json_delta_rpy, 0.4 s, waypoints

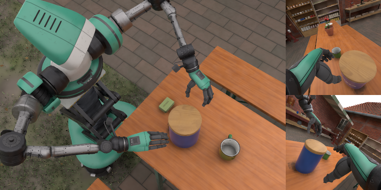R 556 -24 237, 25 48 -84, 59 61 52, 96, tips 15 -12 123, 21 104 125, 4 106 125, -12 107 122, -28 103 103. L 579 242 234, 11 -39 -92, -99 -9 -8, 70, tips 15 -5 124, 21 -89 125, 4 -89 126, -12 -89 122, -28 -91 108. Camera 901 -324 1446, -38 31 -87, 75 65 -9

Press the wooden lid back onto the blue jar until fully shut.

{"right": {"position": {"x": 0.1, "y": 0.2, "z": 0.0}, "thumb": {"thumb_x": 0.1, "thumb_y": -0.1, "thumb_z": 0.0}, "index": {"index_x": 0.0, "index_y": 1.5, "index_z": -0.2}, "middle": {"middle_x": 0.1, "middle_y": -0.3, "middle_z": -0.2}, "ring": {"ring_x": 0.1, "ring_y": -0.1, "ring_z": 0.0}, "little": {"little_x": -0.2, "little_y": 1.2, "little_z": -1.0}}, "left": {"position": {"x": 1.5, "y": -17.3, "z": 0.5}, "grip": 0.73, "thumb": {"thumb_x": 0.1, "thumb_y": 0.0, "thumb_z": 0.0}, "index": {"index_x": 0.0, "index_y": -0.2, "index_z": 0.0}, "middle": {"middle_x": 0.0, "middle_y": -0.2, "middle_z": 0.0}, "ring": {"ring_x": 0.0, "ring_y": -0.2, "ring_z": 0.0}, "little": {"little_x": 0.4, "little_y": 0.3, "little_z": -0.3}}}
